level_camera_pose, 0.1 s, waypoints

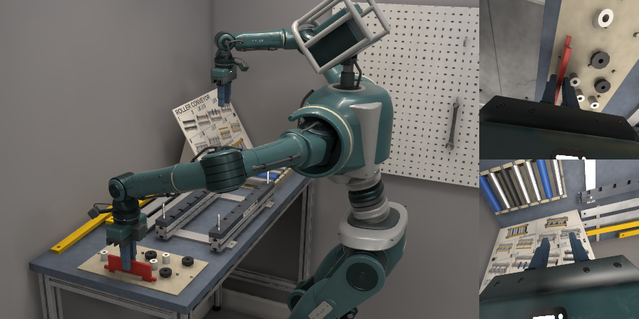R -48 494 1948, 0 100 0, -40 0 -92, 38. L -270 743 1269, 0 100 0, 41 0 91, 13. Base. Camera 1586, 0 34 94, 100 -1 0
R488623737500600500460500408038 L432686567500600500541500591013 B500500500

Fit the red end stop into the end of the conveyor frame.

L432685567500600499540500592000 B501499500
